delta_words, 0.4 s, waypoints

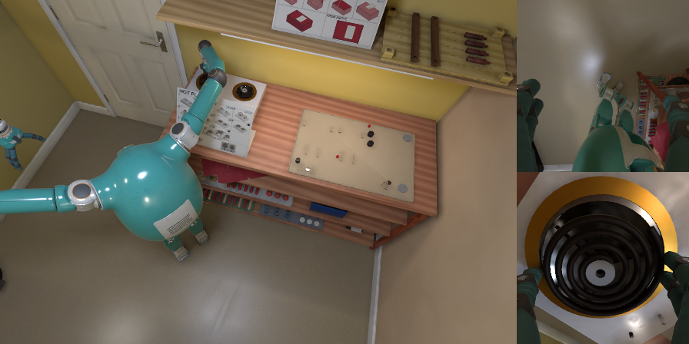R -247 1355 1336, 0 100 -1, 50 -1 -87, 126, tips 0 -76 145, 12 70 146, -12 69 146. L -932 1117 661, 0 100 0, 37 0 93, 126, tips 0 75 145, 12 -74 147, -12 -74 147. Base. Camera 2313, 3 89 46, 100 -3 0

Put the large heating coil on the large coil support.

R right 1 down 4 away 1 tipaway 0 close 13t500515505i500487503m500489502 L right 0 B500500500
